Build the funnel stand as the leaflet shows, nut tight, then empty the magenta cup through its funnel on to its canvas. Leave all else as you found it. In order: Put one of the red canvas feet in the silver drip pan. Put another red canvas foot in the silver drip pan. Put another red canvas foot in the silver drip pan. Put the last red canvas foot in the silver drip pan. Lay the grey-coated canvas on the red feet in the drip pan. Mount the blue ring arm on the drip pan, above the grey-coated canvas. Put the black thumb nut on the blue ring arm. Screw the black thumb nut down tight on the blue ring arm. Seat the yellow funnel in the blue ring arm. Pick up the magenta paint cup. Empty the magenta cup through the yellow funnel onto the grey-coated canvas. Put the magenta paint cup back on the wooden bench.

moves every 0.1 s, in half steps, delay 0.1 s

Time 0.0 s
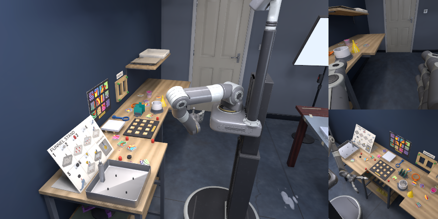C525 R556696646508510599599511491153t500408676i530590678m500590678r470590678e518612523

hold
R500506500
R500518500e500518500
R500532500e500532500
R500544500e500544500
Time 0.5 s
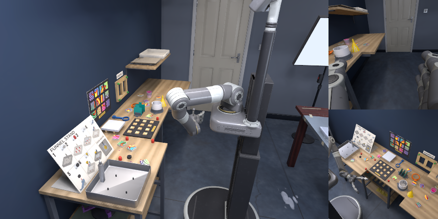C525 R556699646508510599599511491153t500408676i530590678m500590678r470590678e518614523

R500550500e498548502
R500546500e500546500
R500542500e500542498
R500538500e500538500
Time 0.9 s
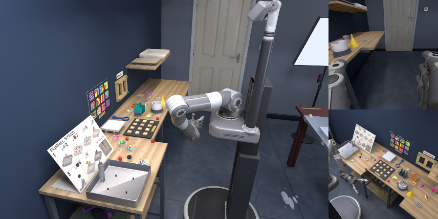C525 R556709646508510599599511491153t500408676i530590678m500590678r470590678e518625524

R500538500e500538500
R500532500e500530500
R500516500e502516500
Re502504500
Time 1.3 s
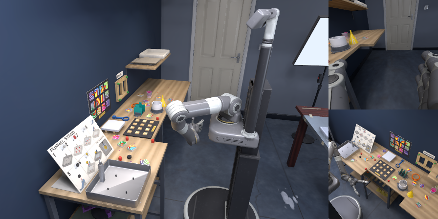C525 R556717646508510599599511491153t500408676i530590678m500590678r470590678e518633524

hold
R500502500
hold
hold
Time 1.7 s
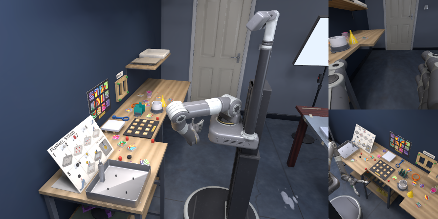C525 R556717646508510599599511491153t500408676i530590678m500590678r470590678e518633523

Ri500503499r500503499
Ri500513494r500513494
Ri500520490r500520490
Ri500527483r500527483
Ri500521485r500521485
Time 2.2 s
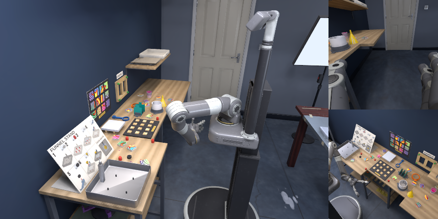C525 R556717646508510599599511491153t500408676i530606671m500590678r470606671e518633523

Ri500514489r500514489
Ri500507494r500507494
hold
Rt500496498i500499500m500498500r500499500
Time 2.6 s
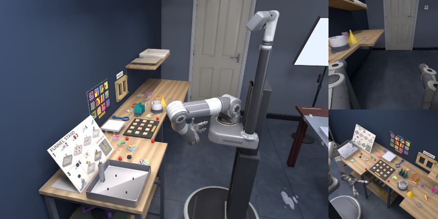C525 R556717646508510599599511491153t500407676i530624657m500590678r470624657e518633523

Rt500493495i500487510m500499499r500487510
Rt500500499i500486510m500484505r500486510
Rt500521509i500486510m500484505r500486510
Rt500524509i500486509m500484504r500486509
Rt500521507i500485508m500484503r500485508
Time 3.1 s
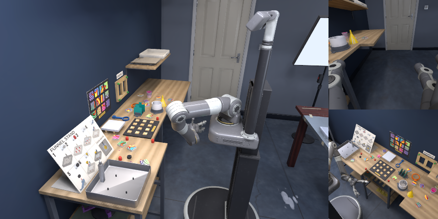C525 R556717646508510599599511491147t500408676i530611667m500578682r470611667e518633523

Ri500485508m500484502r500485508
Rt500509502i500485507m500484502r500485507
Rt500509501i500484506m500484501r500484506
Rt500508501i500484506m500488500r500484506
